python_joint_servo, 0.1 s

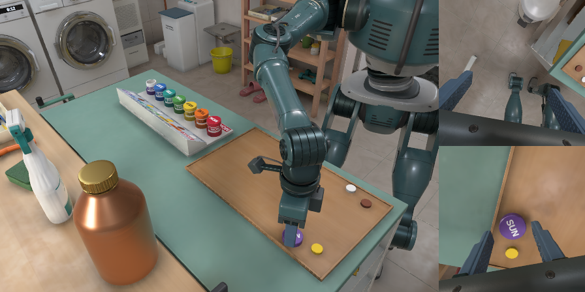R joints 89 11 -103 47 -81 80 -62, 609 -117 42, -1 1 -100, -99 -13 1, 56. L joints 115 51 -98 101 -72 98 -130, 446 243 235, 0 0 -100, 0 -100 0, 110. Torso joints 333. Base. Camera 1046 -31 596, -69 -38 -62, -45 89 -5
right.servo_j([1.561, 0.201, -1.804, 0.825, -1.407, 1.397, -1.087])
right.gripper.move(0.056)
left.servo_j([2.008, 0.891, -1.715, 1.765, -1.263, 1.712, -2.265])
left.gripper.move(0.110)
torso.move(0.333)
base.move(0.000, 0.000, 0.000)

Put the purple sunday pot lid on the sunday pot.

right.servo_j([1.544, 0.198, -1.809, 0.824, -1.414, 1.380, -1.085])
